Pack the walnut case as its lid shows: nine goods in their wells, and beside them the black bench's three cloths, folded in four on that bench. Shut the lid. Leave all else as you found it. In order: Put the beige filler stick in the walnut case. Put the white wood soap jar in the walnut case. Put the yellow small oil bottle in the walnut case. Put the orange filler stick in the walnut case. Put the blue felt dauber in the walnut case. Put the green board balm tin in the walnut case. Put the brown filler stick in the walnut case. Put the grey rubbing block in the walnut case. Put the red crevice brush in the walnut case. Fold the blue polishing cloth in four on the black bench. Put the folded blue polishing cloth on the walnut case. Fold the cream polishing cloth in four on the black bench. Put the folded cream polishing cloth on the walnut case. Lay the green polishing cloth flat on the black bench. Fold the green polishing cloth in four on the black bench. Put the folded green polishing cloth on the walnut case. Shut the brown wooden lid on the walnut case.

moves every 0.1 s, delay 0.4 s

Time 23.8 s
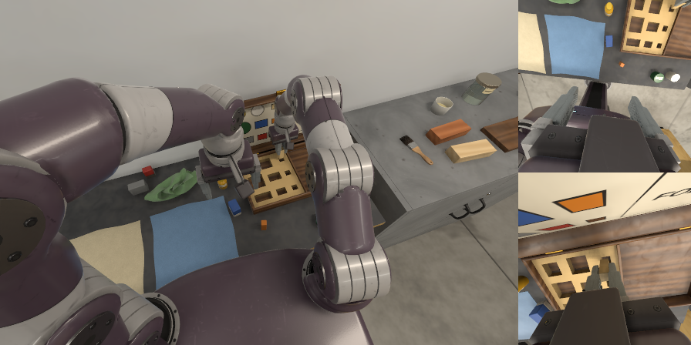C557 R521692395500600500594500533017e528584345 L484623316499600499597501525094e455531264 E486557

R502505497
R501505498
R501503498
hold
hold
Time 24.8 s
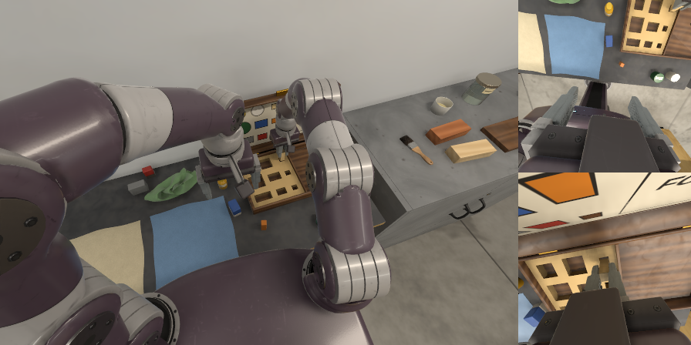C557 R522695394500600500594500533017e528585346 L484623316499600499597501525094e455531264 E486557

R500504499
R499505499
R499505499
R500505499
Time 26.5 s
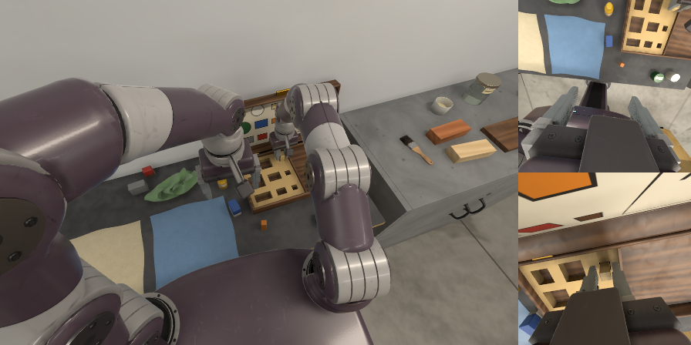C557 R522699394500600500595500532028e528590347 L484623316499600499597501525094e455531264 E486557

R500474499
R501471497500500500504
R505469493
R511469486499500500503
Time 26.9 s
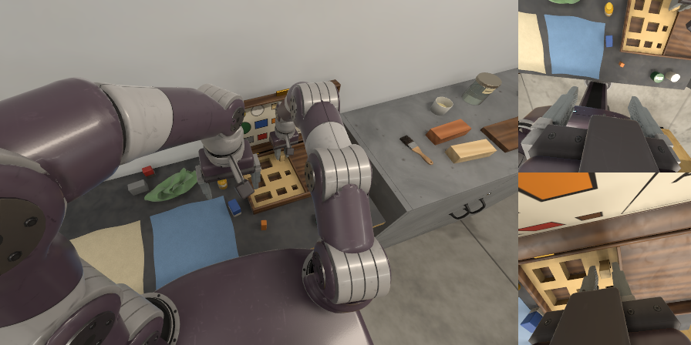C557 R522695394500600500595500532028e528586346 L484623316499600499597501525094e455531263 E486557

R521479476
R529490468500500500505
R532497464
R533498464499500500504
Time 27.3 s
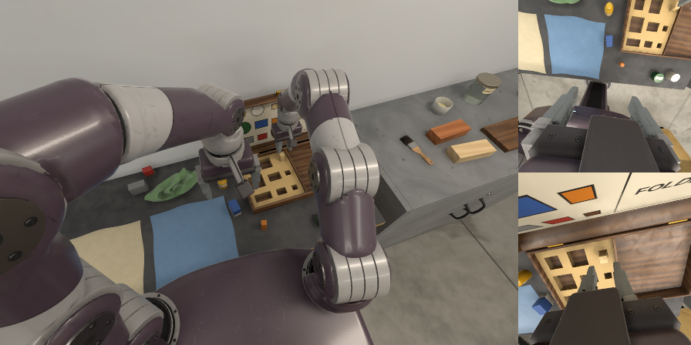C557 R523684392500600501595500532035e529578343 L484623316499600499597501525094e455531264 E486557

R533499464
R533500464499500499505
R533500463
R533499463499500499505
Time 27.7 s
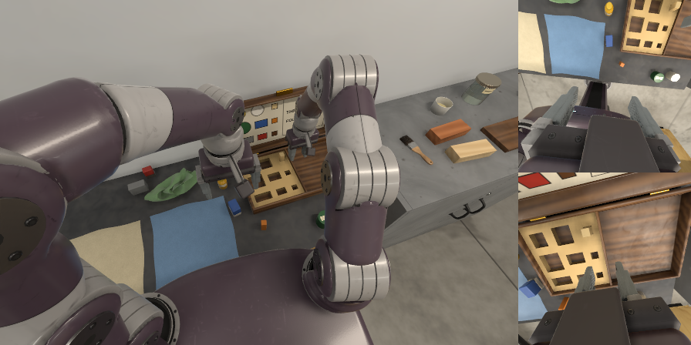C557 R537680377499600501595501532044e538565335 L484623316499600499597501525094e455531264 E486557

R533499463
R533499463500500499505
R533499464
R533501464499500500503
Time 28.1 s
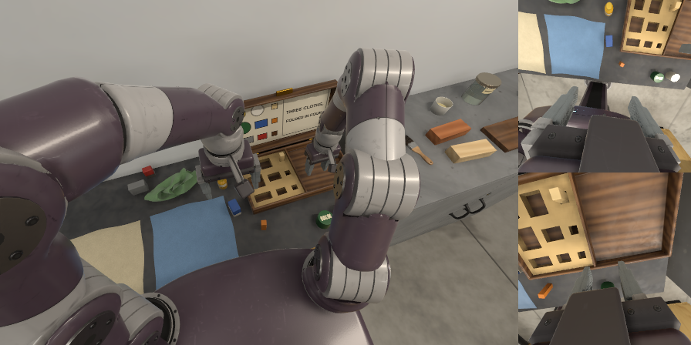C557 R550680364499600500595500532054e545561331 L484623316499600499597501525094e455531264 E486557

R529510467
R524519472499500499500
R514526484
R506530494
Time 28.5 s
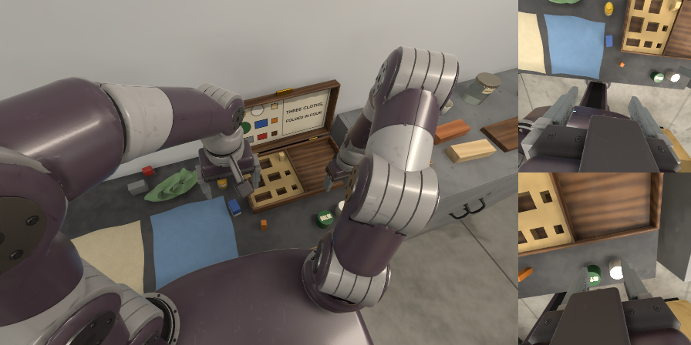C557 R564680349499600501595500532062e555557324 L484623316499600499597501525094e455531264 E486557

R500528499
R499524500e508521515 Le500500500
R499521499
R500516499
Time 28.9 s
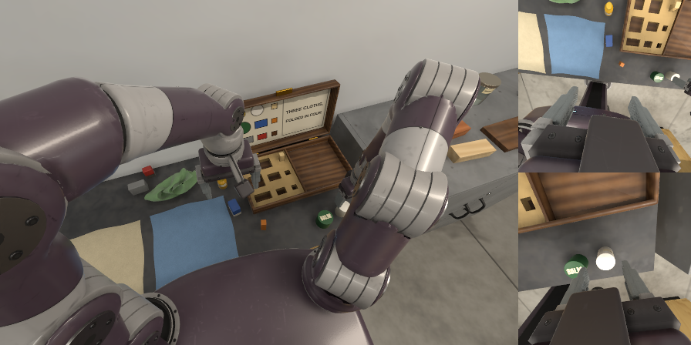C557 R573691340499600500595501532062e565565325 L484623316499600499597501525094e455531264 E486557

R500509499
hold
hold
hold
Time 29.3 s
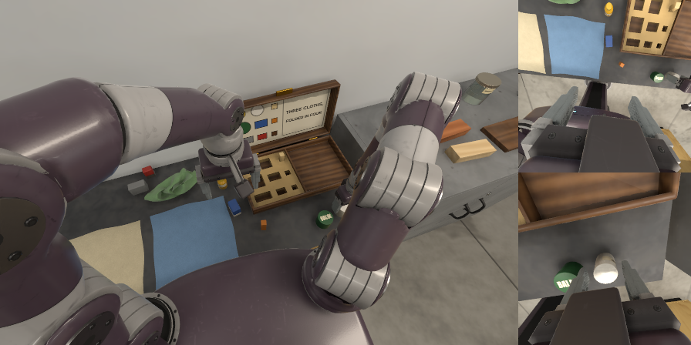C557 R573700340500600499595500532062e568573330 L484623316499600499597501525094e455531264 E486557

R499499499500500500495
hold
R499499499501500500495
hold
R500499499500500500495
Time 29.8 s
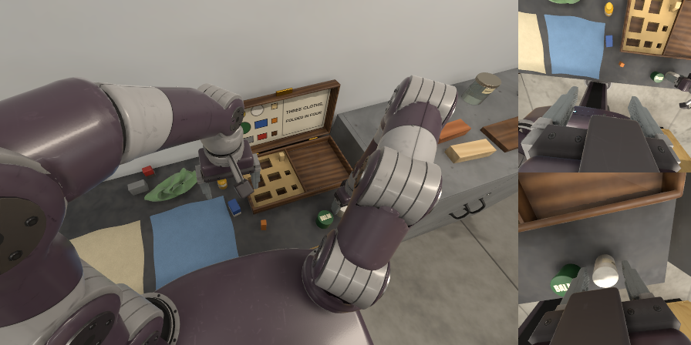C557 R573701340500600500595500532062e568574330 L484623316499600499597501525094e455531264 E486557

hold
R499499499500500500495
hold
R499499498500500500495
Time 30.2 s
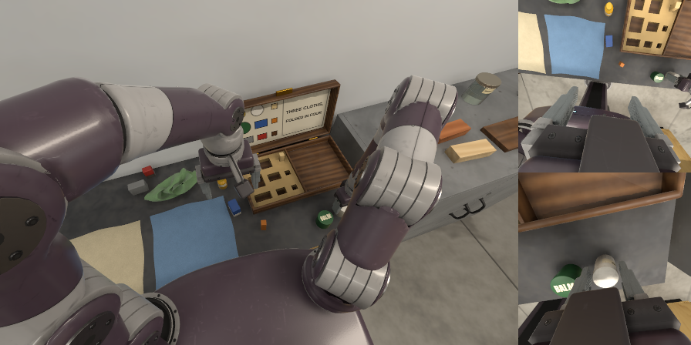C557 R573701340500600500595500532052e568574330 L484623316499600499597501525094e455531264 E486557

hold
hold
hold
R499489499
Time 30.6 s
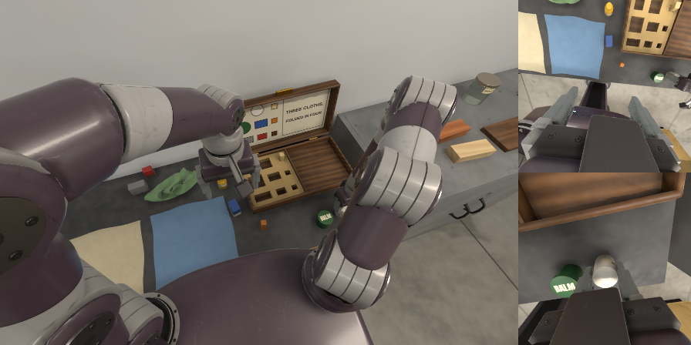C557 R573701340500600500595500532042e568574330 L484623316499600499597501525094e455531264 E486557

R499480499
R499474499
R499472499
R499467500
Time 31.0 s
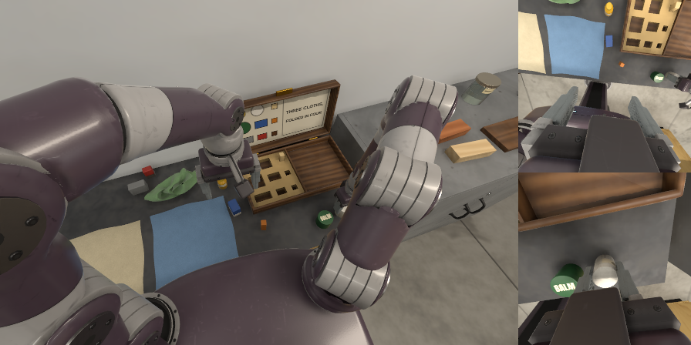C557 R573701340500600500595500532042e568574330 L484623316499600499597501525094e455531264 E486557

R496464501
R485469509
R474477518
R465486525
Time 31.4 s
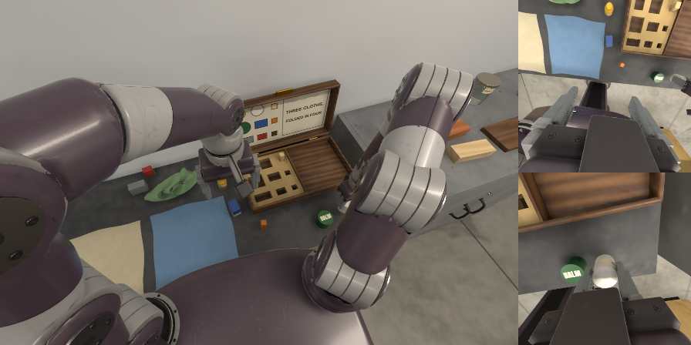C557 R573687340500600500595500532042e564562323 L484623316499600499597501525094e455531264 E486557

R460494528
R459498529
R459498529
R458498528
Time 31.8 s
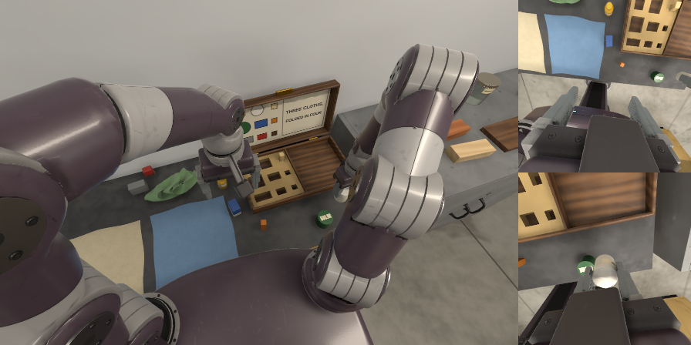C557 R565678346501600500595500532042e557555321 L484623316499600499597501525094e455531264 E486557

R458498528
R458498529
R458498529
R458499529
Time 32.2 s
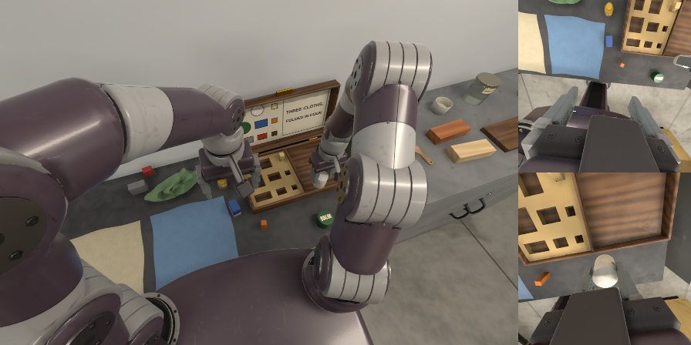C557 R546677359501600499595500532042e543557327 L484623316499600499597501525094e455531264 E486557

R459498529
R459498529
R459499529
R461503527
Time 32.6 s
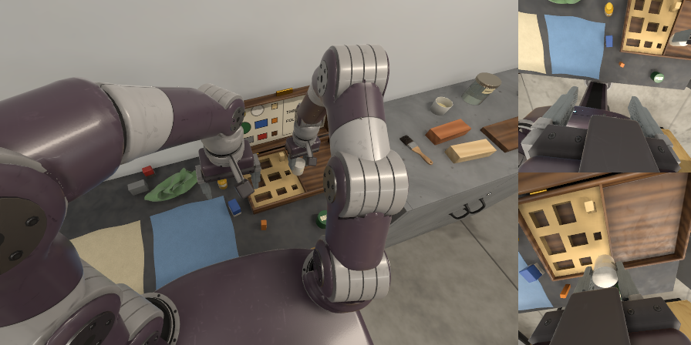C557 R531676370501600499595500532042e535560331 L484623316499600499597501525094e455531264 E486557

R465509524
R477519515
R489526507
R497527502
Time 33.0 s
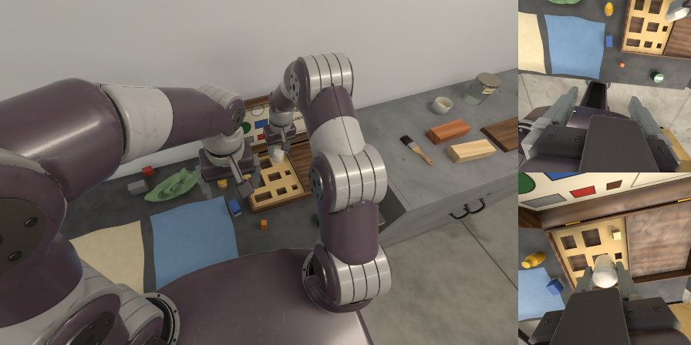C557 R514676383501600499595500532042e525566336 L484623316499600499597501525094e455531264 E486557

R499523500
R500520499
R499516499
R499508499
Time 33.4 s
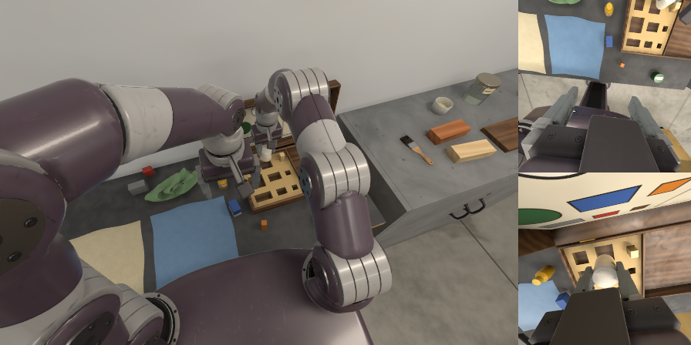C557 R506685388500600499595500532042e519577340 L484623316499600499597501525094e456531263 E486557

hold
hold
hold
hold
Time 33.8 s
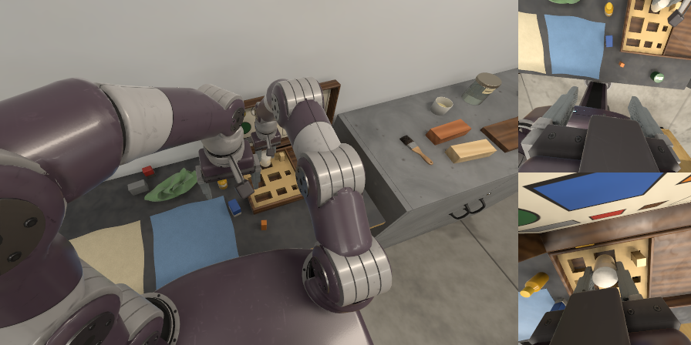C557 R506694388500600500595500532042e518584343 L484623316499600499597501525094e455531263 E486557

R501500500
R502501500
R501501499
R500501499
R500501499
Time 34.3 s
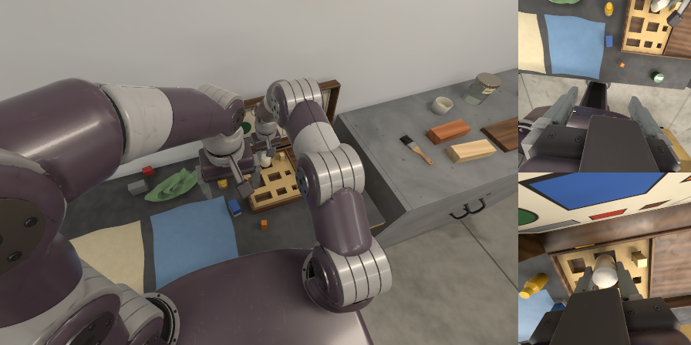C557 R505694389500600500595500532042e518584343 L484623316499600499597501525094e455531264 E486557

R500501499
R500502499
R500503499
R500504499
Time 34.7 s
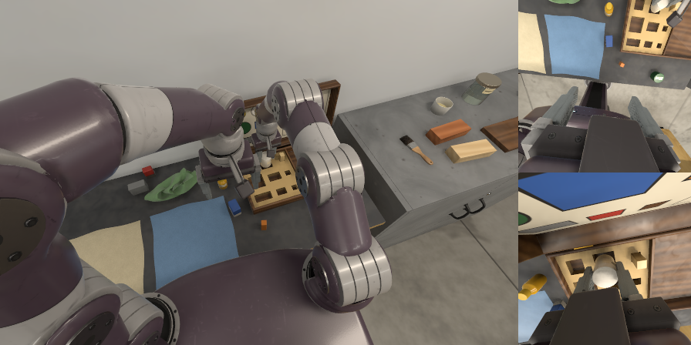C557 R506695389500600500595500532042e519585343 L484623316499600499597501525094e455531264 E486557

R500505499
R499505499
R499504499
R500503498
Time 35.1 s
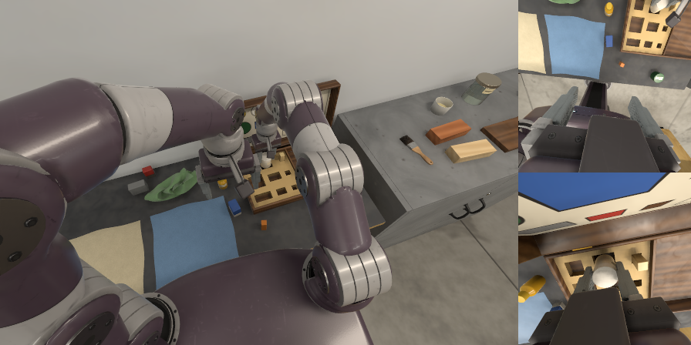C557 R506697389500600500595500532042e519586344 L484623316499600499597501525094e455531264 E486557

R500502499
R500501499
hold
hold
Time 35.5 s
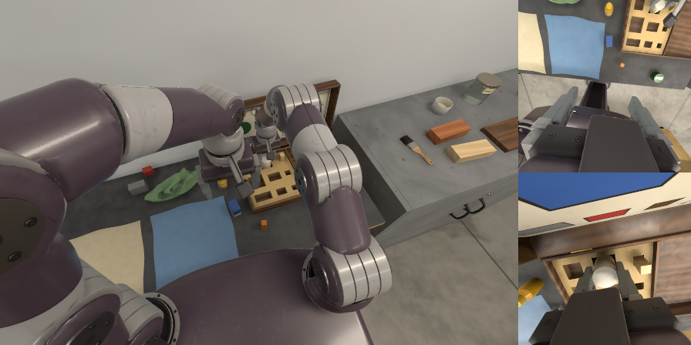C557 R506699389500600500595500532042e518588344 L484623316499600499597501525094e455531264 E486557

hold
R500499499500500500514
R500499499500500500510
hold
hold
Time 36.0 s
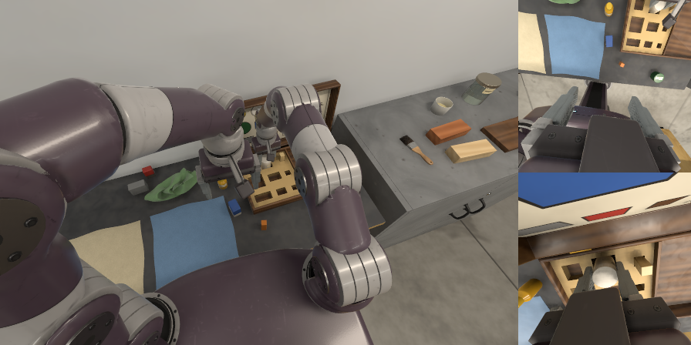C557 R506700389500600500595500532042e518589345 L484623316499600499597501525094e455531264 E486557

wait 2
L488501498501500500500
R500497499 L475503498502500500495
R499490499 L461505497502500501500
R499481498 L451507497503500501497
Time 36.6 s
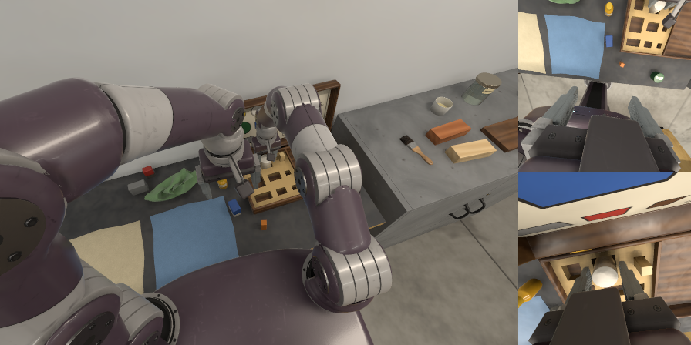C557 R506700389500600500595500532052e518589345 L484623316499600499597501525094e455531264 E486557

R500476497 L447507497503500501500
R500474496 L446508497503500502497
R498471493 L447509499503500502500
R495468490500499500503 L446511501503500502496
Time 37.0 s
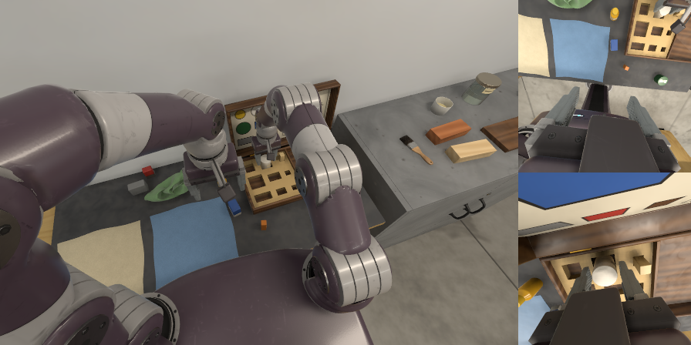C557 R506698389500600500595500532052e518587344 L475625316499600501597500525089e452531260 E486557

R484475485501499500500 L447513504503499502500
R471484481502498501495 L448515506503499503500
R464492480502497501500 L449518509503499503500
R462496480502497501500 L450521512503498503496
